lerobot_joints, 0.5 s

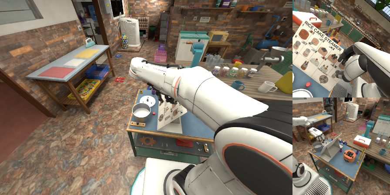R joints -35 -2 110 -76 113 87, 469 91 275, 7 -10 -99, 13 -98 11, 38, tips 21 37 177, 33 96 178, 9 96 178, -14 57 94, -31 55 85. Torso joints 420. Base. Camera 21 167 730, 70 9 -70, 13 -99 0
{"j1.pos": -34.9, "j2.pos": -2.3, "j3.pos": 109.9, "j4.pos": -76.1, "j5.pos": 112.6, "j6.pos": 86.7, "grip.pos": 28, "thumb_x.pos": 21.2, "thumb_y.pos": 36.8, "thumb_z.pos": 176.7, "index_x.pos": 33.5, "index_y.pos": 95.9, "index_z.pos": 177.8, "middle_x.pos": 8.9, "middle_y.pos": 95.6, "middle_z.pos": 177.6, "ring_x.pos": -13.9, "ring_y.pos": 57.2, "ring_z.pos": 94.1, "little_x.pos": -30.6, "little_y.pos": 55.4, "little_z.pos": 85.0, "t1.pos": 420.4, "forward.pos": 0.0, "left.pos": 0.0, "turn_left.pos": 0.0}

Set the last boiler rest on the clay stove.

{"j1.pos": -44.6, "j2.pos": 9.5, "j3.pos": 106.6, "j4.pos": -69.0, "j5.pos": 116.0, "j6.pos": 106.7, "grip.pos": 28, "thumb_x.pos": 21.4, "thumb_y.pos": 36.8, "thumb_z.pos": 176.8, "index_x.pos": 33.4, "index_y.pos": 95.2, "index_z.pos": 178.0, "middle_x.pos": 8.8, "middle_y.pos": 95.8, "middle_z.pos": 177.7, "ring_x.pos": -13.9, "ring_y.pos": 57.2, "ring_z.pos": 94.2, "little_x.pos": -30.3, "little_y.pos": 55.4, "little_z.pos": 85.1, "t1.pos": 420.4, "forward.pos": 0.0, "left.pos": 0.2, "turn_left.pos": 0.0}
